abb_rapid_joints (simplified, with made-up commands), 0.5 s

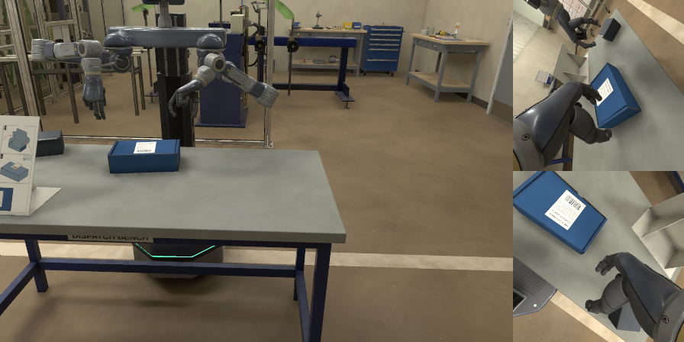R joints 59 101 -78 112 98 -91 48, 374 -201 187, -47 -5 -88, 87 11 -48, 63, tips 15 8 125, 23 85 125, 6 86 125, -10 40 66, -21 39 60. L joints 64 67 -67 124 85 -76 -31, 401 132 184, 33 -2 -94, -20 98 -9, 62, tips 15 -8 124, 24 -85 126, 6 -86 125, -10 -41 66, -22 -39 60. Torso joints 501. Base. Camera 1927 407 601, -92 1 -40, 0 100 2
T_ROB_R: MoveAbsJ [58.7,100.6,-78.0,111.8,98.0,-91.0,47.7], v10, fine, tool0;
T_ROB_R: g_MoveTo 62.7;
T_ROB_R: Set_thumb [14.7,7.8,124.6];
T_ROB_R: Set_index [23.4,85.4,125.2];
T_ROB_R: Set_middle [6.3,85.6,125.1];
T_ROB_R: Set_ring [-9.7,40.2,65.9];
T_ROB_R: Set_little [-21.4,38.9,60.0];
T_ROB_L: MoveAbsJ [64.3,66.7,-66.6,123.9,85.4,-76.0,-31.3], v10, fine, tool0;
T_ROB_L: g_MoveTo 62.4;
T_ROB_L: Set_thumb [15.1,-7.8,124.3];
T_ROB_L: Set_index [23.9,-84.8,125.8];
T_ROB_L: Set_middle [6.2,-85.5,125.1];
T_ROB_L: Set_ring [-10.1,-40.5,65.9];
T_ROB_L: Set_little [-21.7,-39.0,59.9];
Set_torso [501.0];
Set_base [0.0,0.0,0.0];

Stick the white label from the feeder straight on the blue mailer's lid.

T_ROB_R: MoveAbsJ [58.8,100.6,-77.9,112.0,98.2,-91.1,47.7], v10, fine, tool0;
T_ROB_R: g_MoveTo 63.1;
T_ROB_R: Set_thumb [15.5,8.5,124.0];
T_ROB_R: Set_middle [6.3,86.3,124.9];
T_ROB_R: Set_ring [-9.7,40.9,65.3];
T_ROB_R: Set_little [-21.3,38.8,60.1];
T_ROB_L: MoveAbsJ [64.6,66.7,-66.5,124.2,85.6,-76.2,-31.2], v10, fine, tool0;
T_ROB_L: g_MoveTo 62.3;
T_ROB_L: Set_thumb [15.2,-8.1,124.3];
T_ROB_L: Set_index [23.9,-85.0,125.8];
T_ROB_L: Set_middle [6.2,-85.6,125.1];
T_ROB_L: Set_ring [-9.9,-40.5,66.2];
T_ROB_L: Set_little [-21.5,-39.0,60.0];
